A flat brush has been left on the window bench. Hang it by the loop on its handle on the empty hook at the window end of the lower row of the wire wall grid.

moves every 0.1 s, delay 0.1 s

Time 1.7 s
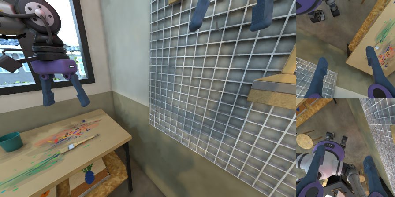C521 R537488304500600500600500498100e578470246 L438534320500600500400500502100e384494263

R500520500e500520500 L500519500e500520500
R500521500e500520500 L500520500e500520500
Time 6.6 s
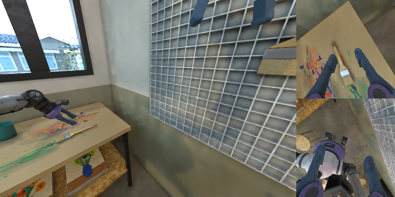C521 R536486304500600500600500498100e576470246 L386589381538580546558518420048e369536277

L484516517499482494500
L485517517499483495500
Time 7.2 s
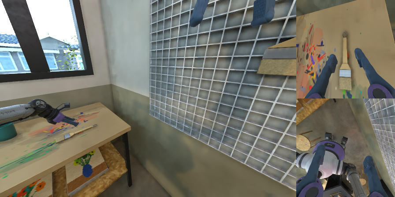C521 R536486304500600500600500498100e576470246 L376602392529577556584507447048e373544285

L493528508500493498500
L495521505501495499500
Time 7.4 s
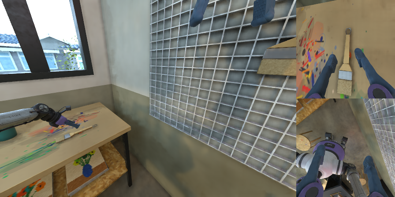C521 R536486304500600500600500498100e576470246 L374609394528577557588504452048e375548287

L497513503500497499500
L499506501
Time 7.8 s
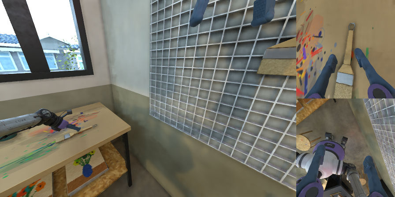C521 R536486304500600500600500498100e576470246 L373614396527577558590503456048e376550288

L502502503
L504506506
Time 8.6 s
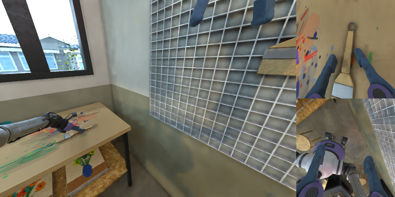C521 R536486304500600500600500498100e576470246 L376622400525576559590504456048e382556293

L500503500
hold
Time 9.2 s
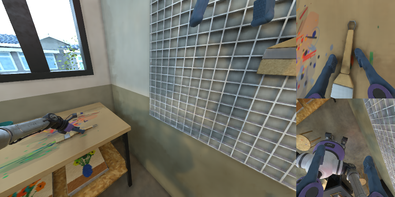C521 R536486304500600500600500498100e576470246 L376622400526576560590504456048e382557293

hold
hold
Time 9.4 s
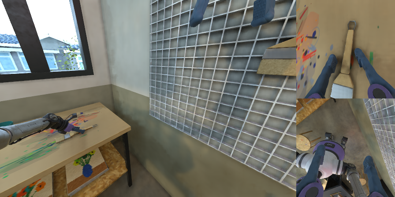C521 R536486304500600500600500498100e576470246 L376622400525576560590504456048e381557293

L499503500499500500460
L498503501500499500472
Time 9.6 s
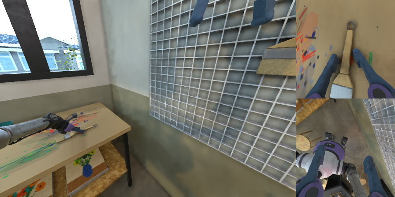C521 R536486304500600500600500498100e576470246 L376622400525576560590504456022e382557293

hold
hold
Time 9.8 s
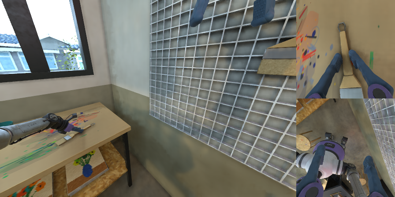C521 R536486304500600500600500498100e576470246 L375622400525576560590504457019e382557293

hold
R500498500 L501500500
R500493500e500492500 L501494500e502491502
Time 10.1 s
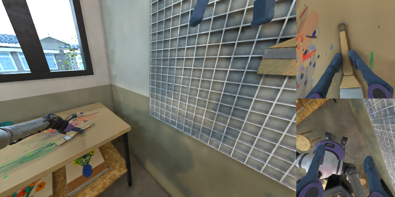C521 R536486304500600500600500498100e576470246 L375622400525576560590504457019e381557293

R499485501e501483500 L500485500e502483502
R500478500e500478500 L500477500e501478501
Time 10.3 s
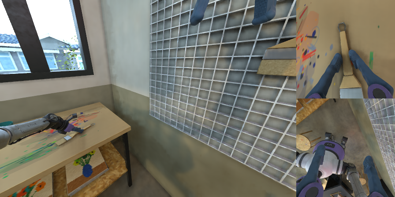C521 R536486304500600500600500498100e576468246 L376623400525576560590504457019e382555293

R501474499e498479501 L500474499e499475500
R500476500e497479500 L500475500e499476500
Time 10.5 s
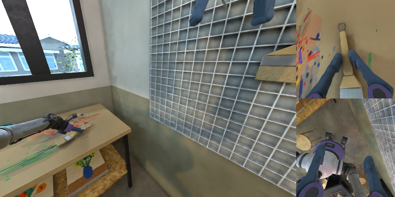C521 R537486304500600500600500498100e576469246 L376622400525576560590504457019e382554293

R500479500e498479499 L500478500e500479500
R500480500e500480500 L501480500e500481500
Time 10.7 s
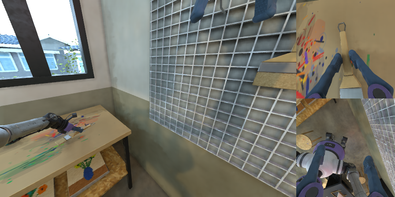C521 R536485304500600500600500498100e575468246 L376621400525576560590504457019e382554293

R500480500e500480500 L500480500e500480500
R500480500e498479499 L500480500e501480500
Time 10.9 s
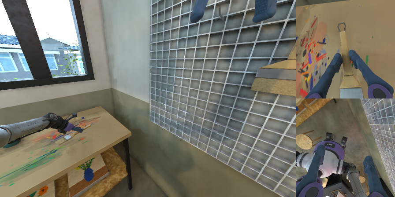C521 R536485304500600500600500498100e576468246 L376621400525576560590504457019e381554293

R500483500e503480500 L500482500e501481501
R500489500e506483500 L500489499e502487502
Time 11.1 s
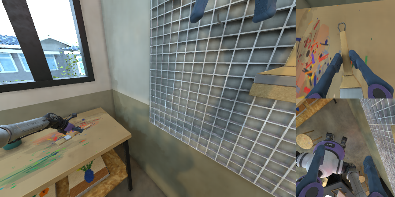C521 R536485304500600500600500498100e576468246 L376621400525576560590504457019e382555293

L500496500
hold
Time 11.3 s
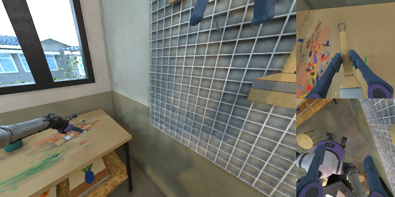C521 R536487304500600500600500498100e577470246 L376623400525576560590504457019e382557293

hold
hold
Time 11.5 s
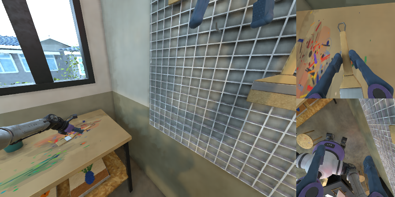C521 R537487304500600500600500498100e577470246 L376623400525576560590504457019e382557293

hold
L506497501501501500500
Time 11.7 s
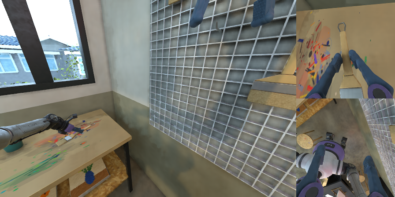C521 R537487304500600500600500498100e577470246 L376623400525576560590504457019e382557293

L513494502503502499500
L524489503506504497500
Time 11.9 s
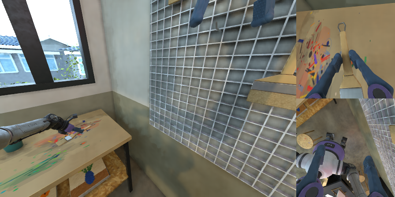C521 R537487304500600500600500498100e577470246 L378622400526575560590504456019e381556292

L534484503508505496500
L542480502510506495500
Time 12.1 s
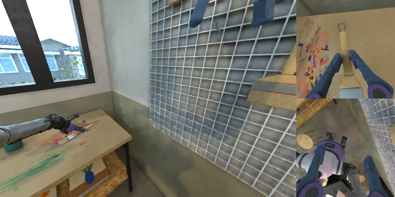C521 R537487304500600500600500498100e577470246 L384620401530571563588504453019e379554290

L547476500511506494500
L548474498512506494500
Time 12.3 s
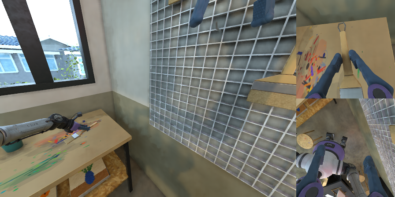C521 R537487304500600500600500498100e577470246 L394615401535565568586505450019e376553287

L548473496512506495500
L547472494511506495500
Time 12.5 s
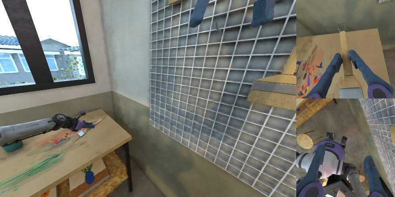C521 R537487304500600500600500498100e577470246 L407608400542555572584507446019e374552285

L547471492510506495500
L546471490510506495500
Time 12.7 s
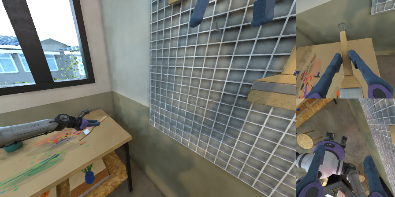C521 R537487304500600500600500498100e577470246 L415603399546549574582508444019e372551284

L546471490510506494500
L545472488509506494500
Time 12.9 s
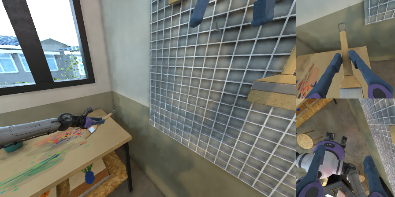C521 R537487304500600500600500498100e577470246 L425596397551541575580509441019e371551283

L545471487509505495500
L545469487509505495500
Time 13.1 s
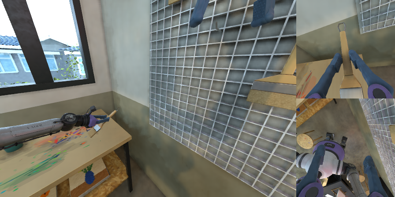C521 R537487304500600500600500498100e577470246 L436590394556534576578510438019e371551282

L545470486509505495500
L544471485509505495500
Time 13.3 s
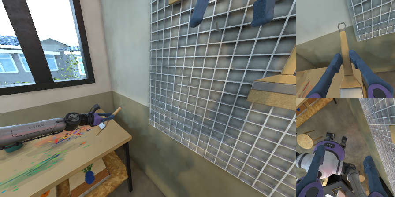C521 R537487304500600500600500498100e577470246 L446583391559526576576512436019e372550283

L544470484509505494500
L544469483508505494500
